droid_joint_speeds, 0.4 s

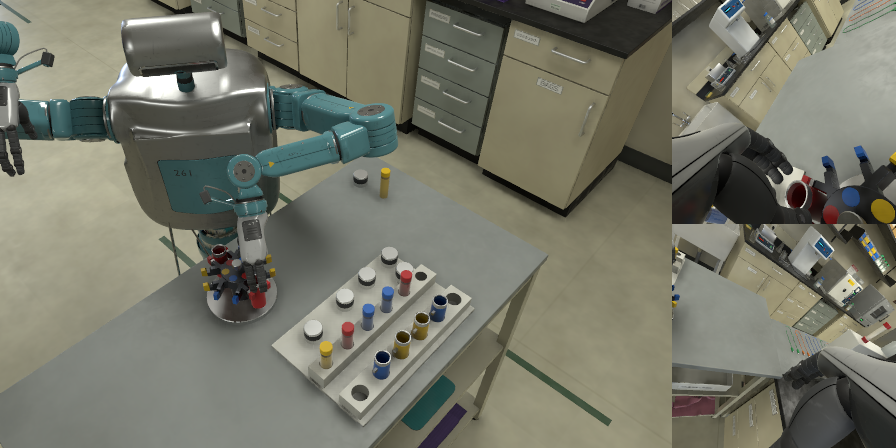R joints 144 78 -60 132 115 -115 60, 300 -314 322, 0 0 -100, 100 -1 0, 96, tips 15 -12 123, 21 106 124, 4 106 125. L joints 124 37 -101 120 68 -84 93, 520 128 126, 1 1 -100, -99 -13 -1, 40, tips 15 -19 124, 21 -75 125, 4 -74 125. Torso joints 210. Base. Camera 1280 200 1016, -71 9 -70, 12 99 1

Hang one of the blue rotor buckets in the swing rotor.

[0.00, 0.00, 0.00, 0.00, 0.00, 0.00, 0.00, 0.00, 0.000, 0.000, 0.000, 0.000, 0.000, 0.000, 0.000, 0.000, 0.000, 0.01, 0.27, 0.02, -0.36, 0.06, 0.18, -0.59, 0.59, 0.000, -0.002, 0.000, 0.000, 0.000, 0.000, 0.000, 0.000, 0.000, -0.001, 0.000, 0.000, 0.000]
